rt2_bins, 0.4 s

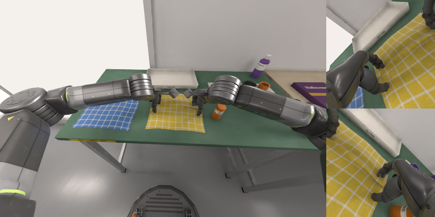R 517 -151 865, 1 0 -100, 100 5 1, 50, tips 14 8 125, 23 69 125, 7 76 125, -10 40 66, -21 39 60. L 524 49 865, 1 0 -100, -99 13 -1, 46, tips 15 -13 124, 24 -70 125, 6 -77 125, -10 -40 66, -21 -39 59. Base. Camera 153 2 1270, 66 2 -75, 3 -100 0

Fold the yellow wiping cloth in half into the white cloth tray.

0 128 128 128 128 128 128 172 128 128 128 128 123 128 128 124 128 128 128 128 128 128 128 128 127 128 128 127 128 170 128 125 128 128 132 128 128 133 128 128 128 128 128 128 128 128 128 128
